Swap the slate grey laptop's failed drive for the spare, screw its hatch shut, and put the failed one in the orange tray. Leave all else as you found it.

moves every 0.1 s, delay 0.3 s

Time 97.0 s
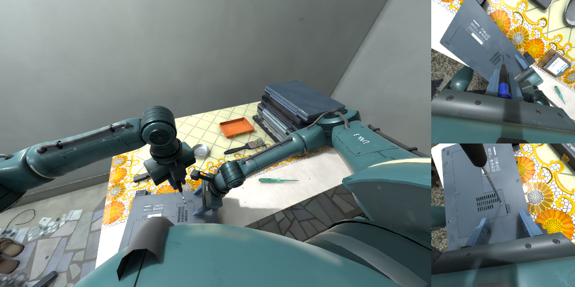C545 R477634304442581493489501599066e576558323 L469598304500600500584500554016e400553278 E480545

L498500501500561500500
L498500501500561500500
L499500502500562500500e500492501
L499500502500562500500
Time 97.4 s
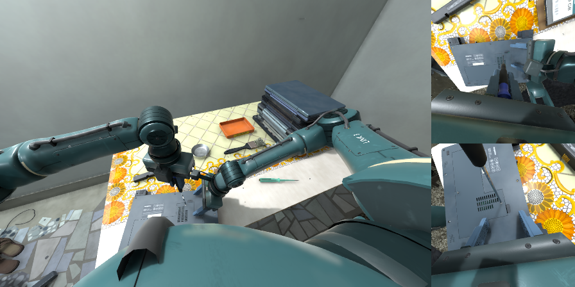C545 R477634304442581493489501599066e576558323 L468598304500600500591500459016e398550277 E480545

L499500502500561500500
L499500502500561500500
L500500502500562500500
L501500502500562500500e502493502
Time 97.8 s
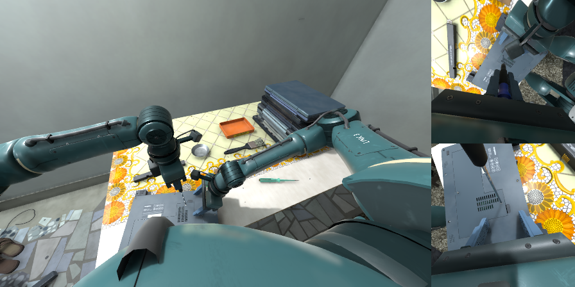C545 R477634304442581493489501599066e576558323 L468598304500600500526500403016e397547277 E480545

L501500501500562500500
L501500501500561500500
L502500501500562500500
L502500501500561500500
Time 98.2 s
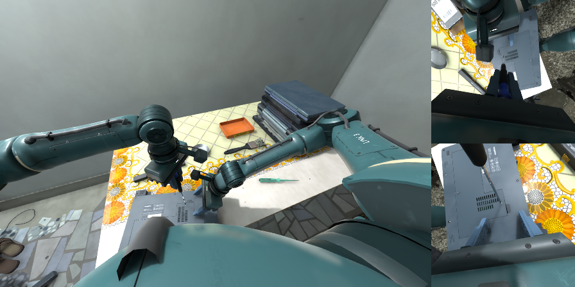C545 R477634304442581493489501599066e576558323 L468598305500600500450500413016e398546278 E480545

L502500501500561500500e500494501
L501500500500561500500
L502500500500562500500
L502500499500558499500
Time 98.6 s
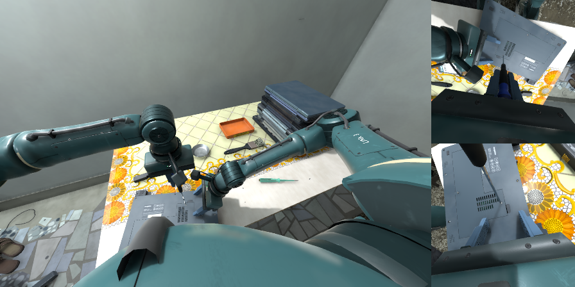C545 R477634304442581493489501599066e576558323 L469598305500600500400500494016e399544279 E480545

L501502500500537499500
L500504500500515500500
hold
hold
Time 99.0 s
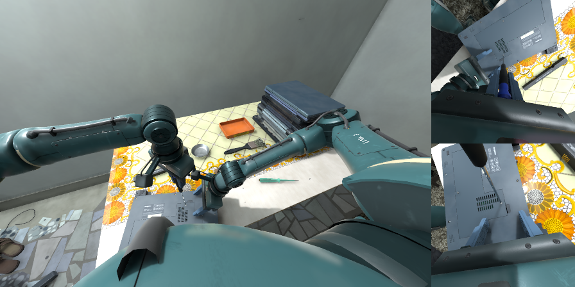C545 R477634304442581493489501599066e576558323 L469598305500600500423500564016e399543279 E480545

hold
L498504501500475500500
L497503501500450500500e499502499
L496503501500437500500
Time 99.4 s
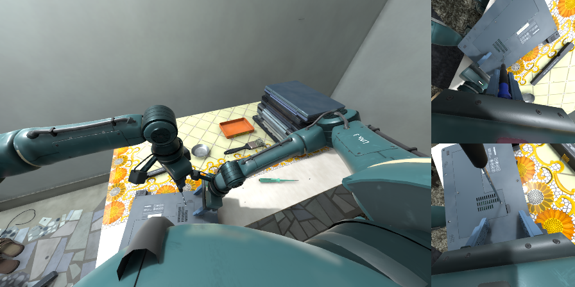C545 R477634304442581493489500599066e576558323 L469598305500600500432500573016e399543279 E480545

L497503500500437500500
L497503500500436500500
L498503500500436500500
L498503499500436500500e499502499
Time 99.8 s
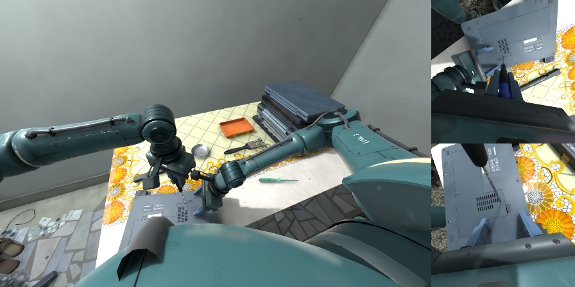C545 R477634304442581493489501599066e576558323 L469598306500600500401500516016e398544278 E480545

L498503499500436500500
L498503498500436500500
L499503498499437500500
L499503498499436500500
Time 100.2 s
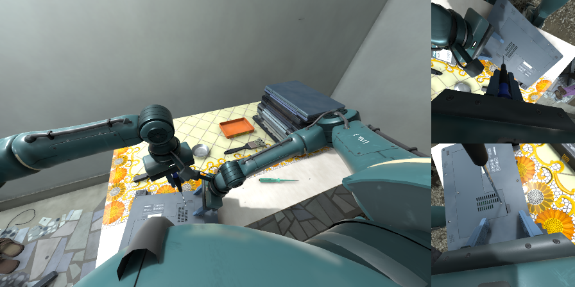C545 R477634304442581493489501599066e576558323 L468598305500600500426500433016e398545278 E480545

L500503498499437500500
L500503498500437500500
L501503498500437500500
L501503499500436500500e500507499
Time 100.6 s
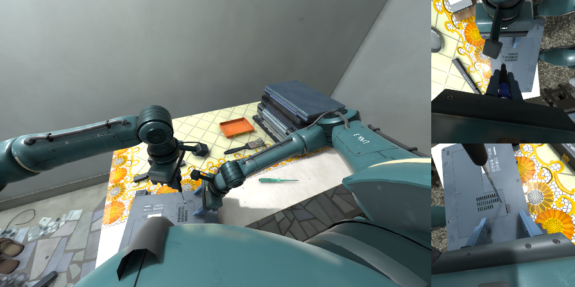C545 R477634304442581493489501599066e576558323 L468598305500600500496500400016e397547278 E480545

L501503499500437500500
L501503500500436499500
L502504500500437499500e501507499
L502504501500437500500
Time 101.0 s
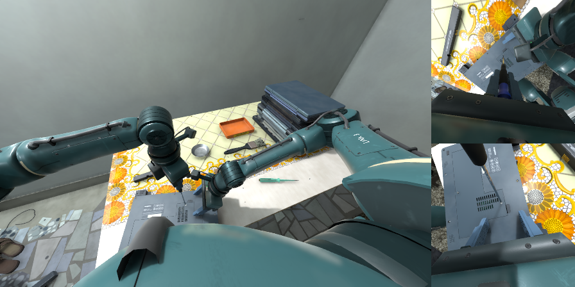C545 R477634304442581493489501599066e576558323 L468598304500600500575500434016e398550277 E480545

L502504501500436500500
L501504501500436500500
L501504502501436500500
L501504502501436500500
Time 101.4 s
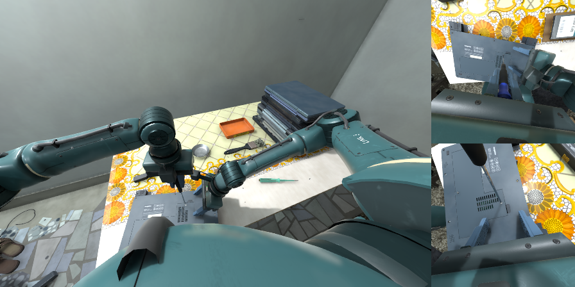C545 R477635304442581493489500599066e576559323 L469598304500600500599500516016e399552278 E480545

L500503502501441500500e502508499
L499501502500465500500
L499500501500495500500
L499499500500526500500
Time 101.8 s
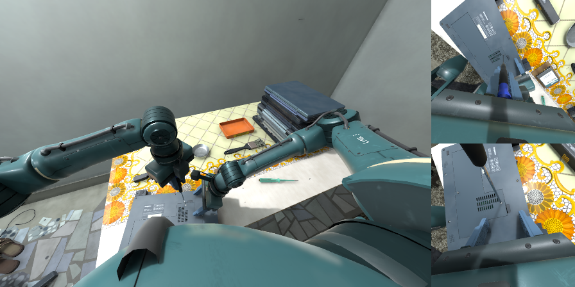C545 R477635304442581493489500599066e576559323 L469598304500600500538500592016e401557278 E480545

L499499499501549500500
L499500499500560500500
L499500498500561500500
L498500499500561500500e496490500
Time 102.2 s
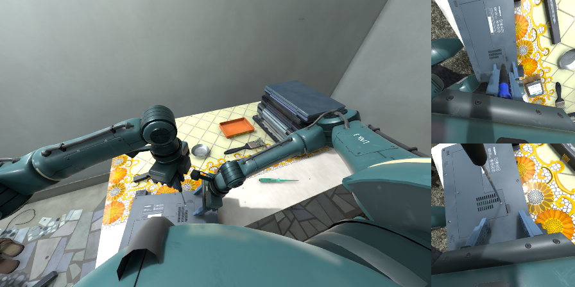C545 R477634304442581493489501599066e576558323 L469597304500600500544500590016e400555277 E480545

L498500499500561500500
L498500500499561500500
L498500500499562500500
L498500501500561500500
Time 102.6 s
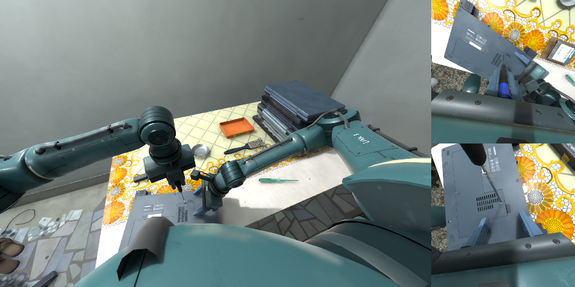C545 R477634304442581493489501599066e576558323 L469597304500600500594500534016e399553277 E480545

L499500501500561500500e497491500
L499500502500561500500
L499500502500562500500
L499500502500562500500
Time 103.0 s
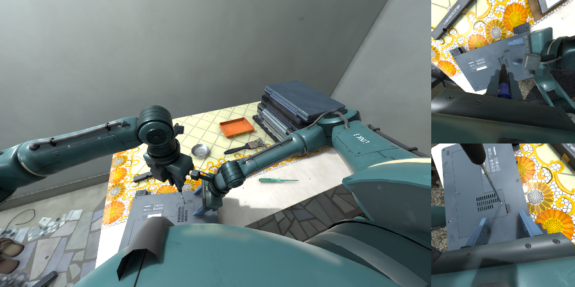C545 R477634304442581493489501599066e576558323 L468597304500600500586500449016e398550277 E480545

L499500502500562500500
L500500502500561500500
L501500502500562500500
L501500502500562500500e500494501
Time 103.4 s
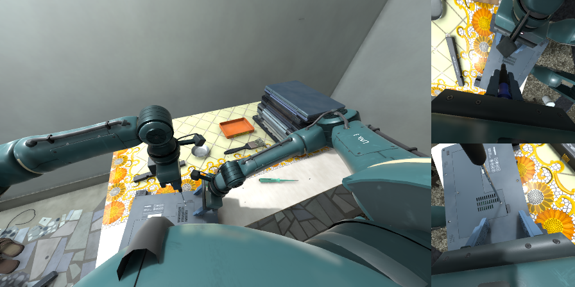C545 R477634304442581493489501599066e576558323 L468598305500600500504500400016e398547277 E480545

L501500502500562500500
L501500501500562500500
L502500500500562500500
L502500500500562500500
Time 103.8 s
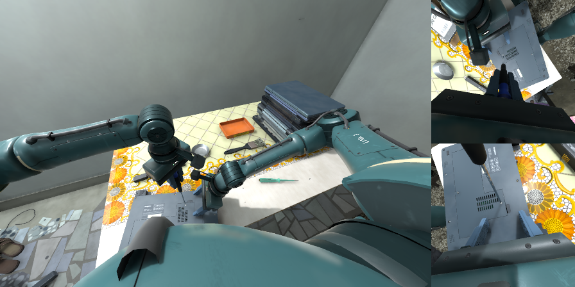C545 R477634304442581493489501599066e576558323 L468598305500600500433500426016e398546278 E480545

L502500500500561500500e500493501
L501500500500562500500
L501500500500558499500
L501502500499537499500
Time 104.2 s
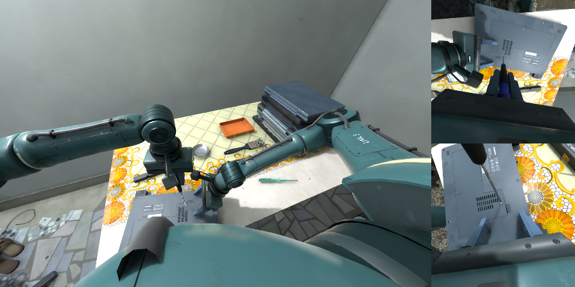C545 R477635304442581493489501599066e576558323 L469598305500600500401500515016e399544279 E480545

L500504500500515500500
hold
L500504500500500500500
hold
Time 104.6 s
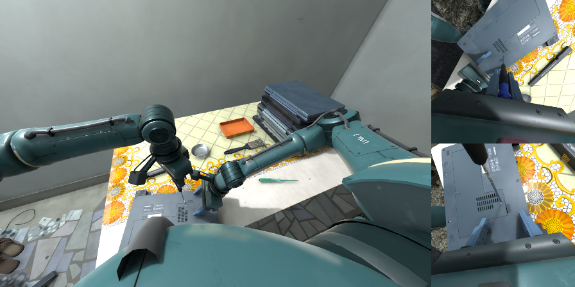C545 R477634304442581493489501599066e576558323 L469598306500600500431500573016e399543279 E480545

hold
L499504500500475500500
L498504501500450500500
L498503501500438500500
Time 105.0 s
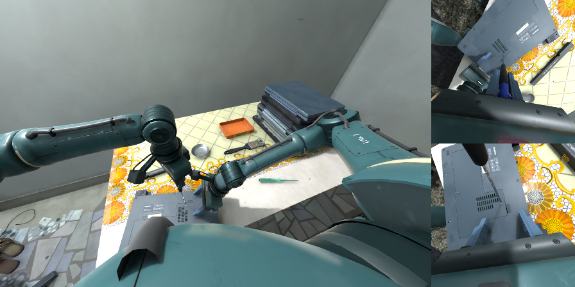C545 R477635304442581493489501599066e576558323 L469598306500600500432500573016e399543279 E480545

L498504500500436500500e499503499
L498504500500436500500
L497504500500437500500
L498504499500435500500
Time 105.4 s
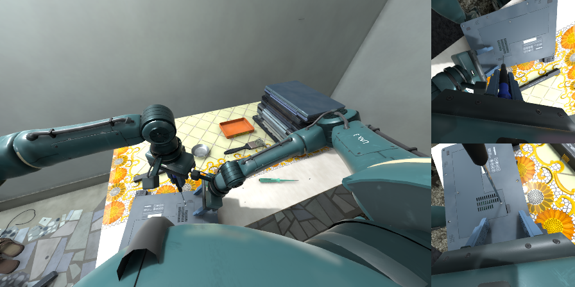C545 R477634304442581493489501599066e576558323 L469598306500600500404500527016e398545279 E480545

L498504499500436500500
L498504498500437500500
L499504498500436500500
L499504498500437500500e500505499
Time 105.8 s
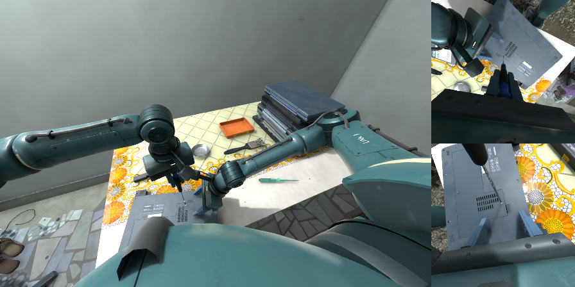C545 R477634304442581493489501599066e576558323 L468598305500600500426500433016e398546278 E480545

L500504499500436500500e499504499
L500504499500437500500
L500504499500437500500
L501504499500436500500
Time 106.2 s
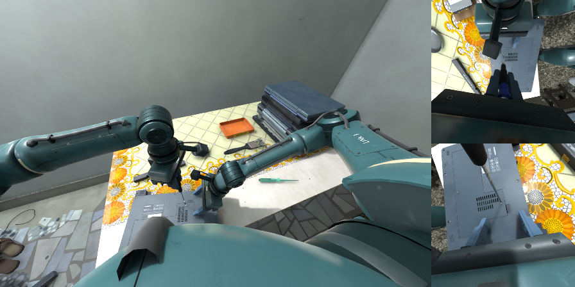C545 R477634304442581493489501599066e576558323 L468598305500600500495500400016e398548278 E480545

L501504499500436500500
L501504499500437500500
L501504500500437500500
L501504500500437500500e501507499
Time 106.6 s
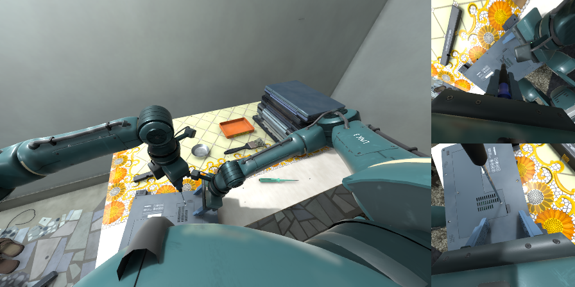C545 R477634304442581493489500599066e576558323 L468598304500600500575500434016e398550278 E480545

L501504501500435500500
L501504501500437500500
L501504502500436500500e501497501
L501504502500437500500e499494501
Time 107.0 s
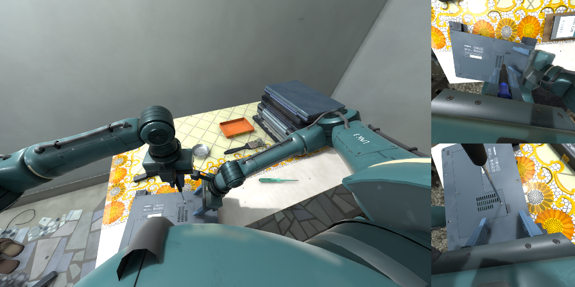C545 R477634304442581493489500599066e576558323 L469598304500600500596500528016e399554277 E480545

L500504502500441500500
L500502501501465500500
L500500500500494500500
L499500500500526500500
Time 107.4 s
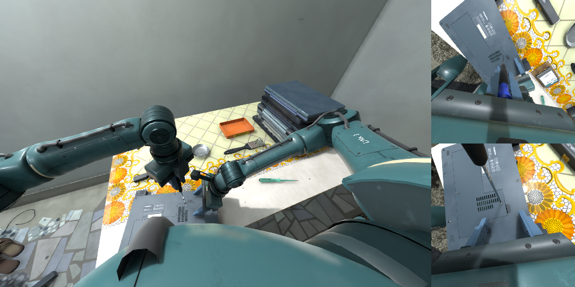C545 R477634304442581493489500599066e576558323 L469598305500600499548500588016e400553278 E480545

L499500499500548500500
L499500499501560500500
L499500499500561500500
L498500499500561500500e497490500
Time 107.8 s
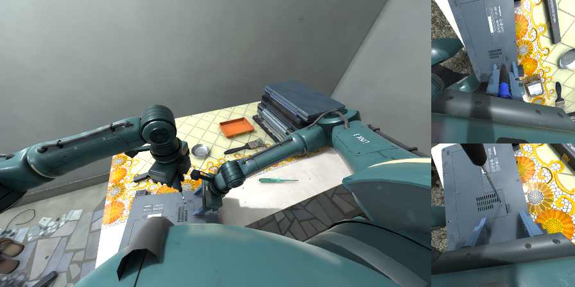C545 R477634304442581493489501599066e576558323 L469597304500600499544500590016e399553278 E480545

L498500499500562500500
L498500500500562500500
L498500500500562500500
L498500501500562500500
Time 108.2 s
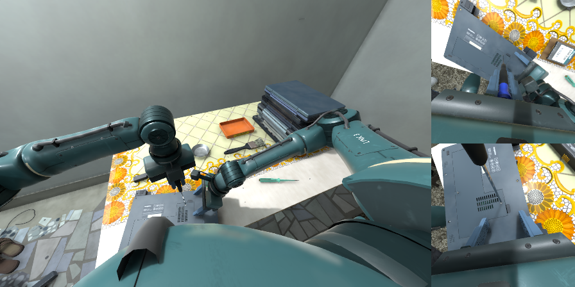C545 R477634304442581493489501599066e576558323 L469598304500600500597500524016e398550277 E480545

L498500501500562500500
L499500502500562500500e500492501
L499500502500562500500
L499500502500561500500
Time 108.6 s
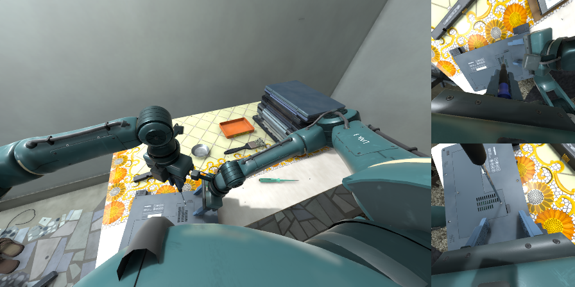C545 R477634304442581493489501599066e576558323 L468598304500600500580500440016e398548277 E480545

L499500502500562500500
L500500502500561500500
L501500501500562500500
L501500501500562500500e500494501
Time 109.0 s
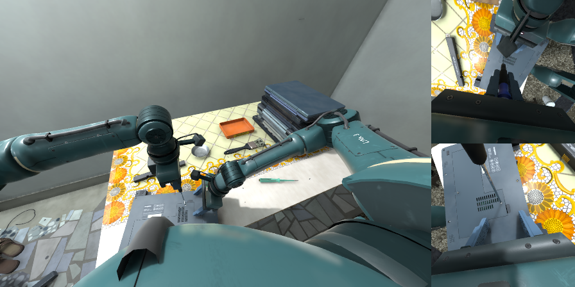C545 R477635304442581493489501599066e576558323 L467598305500600499504499400016e397546278 E480545

L501500502500561500500
L501500502500562500500
L502500501500561500500
L502500500500561499500
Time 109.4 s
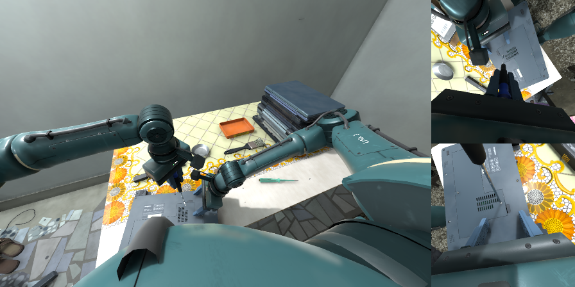C545 R477634304442581493489501599066e576558323 L468598305500600499425499434016e398544278 E480545

L502500500500561499500e501494501
L501500500500561500500
L501500500500558500500
L501502499500537500500
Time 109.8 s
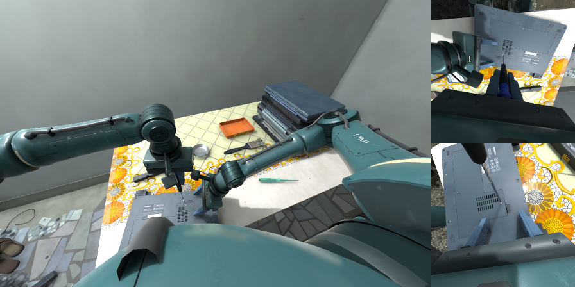C545 R477634304442581493489501599066e576558323 L468597306500600500400500505016e398544278 E480545

L501504499500514500500
L500504500
hold
hold
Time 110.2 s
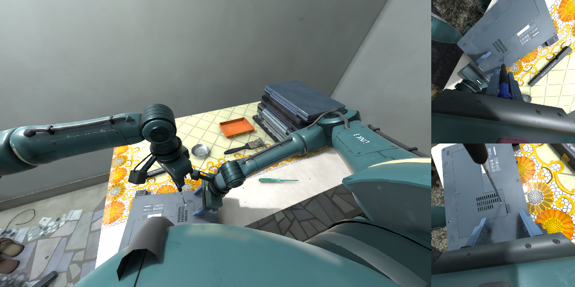C545 R477634304442581493489501599066e576558323 L469598305500600500430500572016e399542279 E480545

L499504500500475499500
L499504500500450499500
L498503501500438500500
L498504501500437500500e499503499
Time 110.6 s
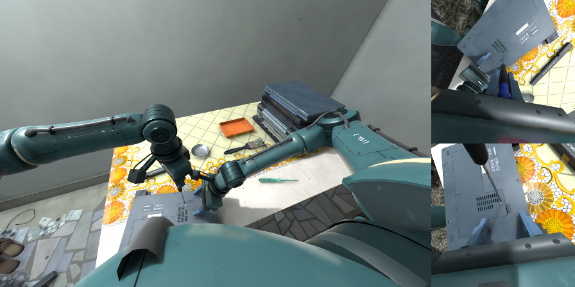C545 R477634304442581493489501599066e576558323 L469598306500600500432500573016e399542279 E480545

L498504500500437500500e499502499
L498504499500436500500
L498504499500436500500
L498504499500436500500
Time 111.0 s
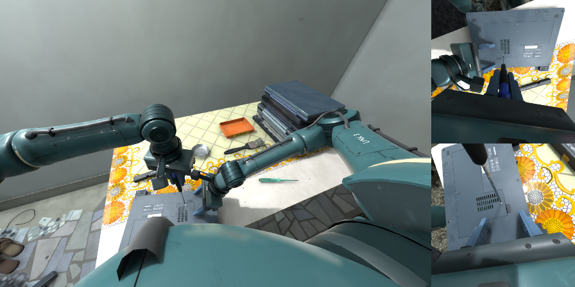C545 R477635304442581493489501599066e576558323 L468598306500600500400500494016e398543278 E480545

L498504499500437500500
L499504499500437500500
L499504499500437500500e500505499
L500504498500437500500e499503499
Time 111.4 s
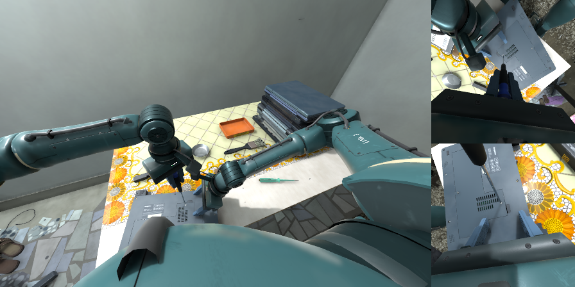C545 R477634304442581493489500599066e576558323 L468598305500600500443500418016e398546278 E480545

L500504498500436500500
L500504499500437500500
L501504499500437500500
L501504499500437500500
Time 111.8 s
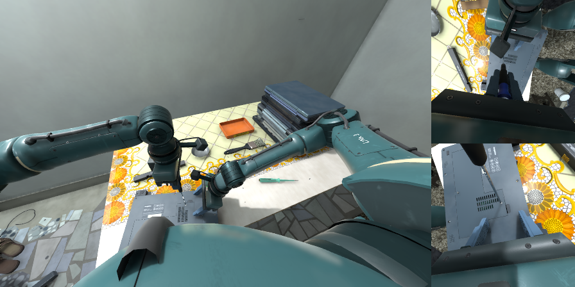C545 R477634304442581493489500599066e576558323 L468598305500600500528500404016e398547278 E480545

L501504500500437500500
L501504500500436500500
L501504501500437500500e502506500
L501504501500436500500
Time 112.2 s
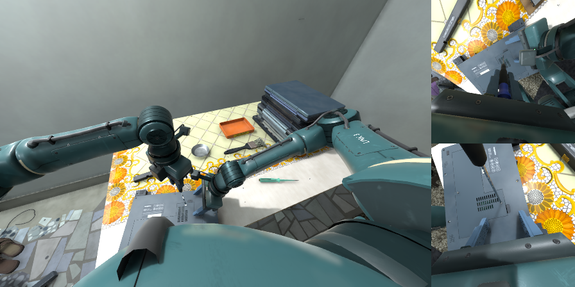C545 R477634304442581493489500599066e576558323 L468598304500600500588500452016e398549278 E480545

L501504501500437500500
L501504501500437500500
L500504502500437500500
L500504502500441500500
